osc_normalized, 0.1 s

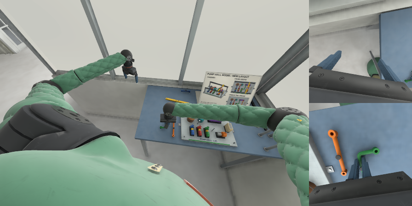R 497 148 15, 0 0 -100, -47 88 0, 9. L 658 589 170, 0 0 -100, 0 -100 0, 110. Base. Camera 128 45 753, 54 31 -78, 50 -86 0

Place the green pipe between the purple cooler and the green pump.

[0.002, -0.002, 0.018, 0.000, 0.000, 0.000, 0.99, 0.000, 0.000, 0.000, 0.000, 0.000, 0.000, -1.00, 0.000, 0.000, 0.000]
